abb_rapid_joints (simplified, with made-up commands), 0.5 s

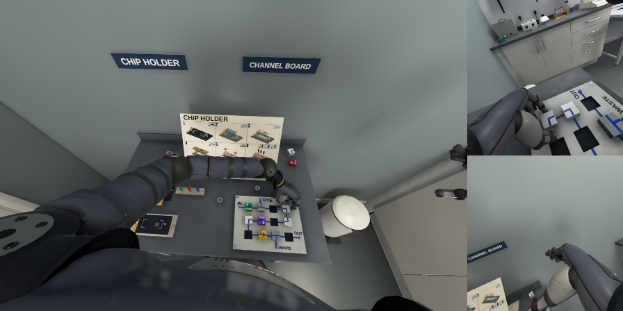R joints -2 24 63 133 83 -88 38, 377 -392 411, 51 72 -47, 86 -47 22, 96, tips 15 -12 123, 21 106 124, 4 106 125, -13 107 122, -28 104 102. L joints 50 6 -88 73 83 -46 -19, 374 -155 28, -34 -5 -94, -16 99 0, 21, tips 17 -21 124, 16 -70 126, 7 -44 64, -10 -43 57, -22 -41 51. Torso joints 847. Base. Head 12 54. Camera 121 15 698, 57 12 -81, 21 -98 0
T_ROB_R: MoveAbsJ [-2.3,24.4,62.9,133.2,82.7,-88.0,37.8], v10, fine, tool0;
T_ROB_R: g_MoveTo 96.0;
T_ROB_R: Set_thumb [14.9,-12.0,123.1];
T_ROB_R: Set_index [21.1,105.6,124.2];
T_ROB_R: Set_middle [3.9,106.3,125.3];
T_ROB_R: Set_ring [-12.6,106.7,121.6];
T_ROB_R: Set_little [-28.2,104.3,102.2];
T_ROB_L: MoveAbsJ [50.2,5.9,-88.1,73.3,83.4,-45.6,-18.8], v10, fine, tool0;
T_ROB_L: g_MoveTo 20.7;
T_ROB_L: Set_thumb [16.6,-21.3,124.5];
T_ROB_L: Set_index [16.0,-69.7,125.7];
T_ROB_L: Set_middle [6.9,-44.4,63.6];
T_ROB_L: Set_ring [-10.3,-42.6,56.6];
T_ROB_L: Set_little [-21.9,-41.2,51.4];
Set_torso [847.1];
Set_base [0.0,0.0,0.0];
Set_head [12.0,54.5];

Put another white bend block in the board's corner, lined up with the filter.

T_ROB_R: MoveAbsJ [-2.3,24.4,63.0,133.3,82.7,-88.0,37.9], v10, fine, tool0;
T_ROB_L: MoveAbsJ [52.5,7.9,-87.6,78.4,82.0,-47.5,-13.5], v60, fine, tool0;
T_ROB_L: g_MoveTo 25.8;
T_ROB_L: Set_thumb [15.2,-20.1,124.5];
T_ROB_L: Set_index [15.1,-73.9,125.7];
T_ROB_L: Set_middle [6.2,-43.6,74.1];
T_ROB_L: Set_ring [-10.2,-40.4,63.7];
T_ROB_L: Set_little [-21.0,-39.5,57.1];
Set_head [12.0,54.4];
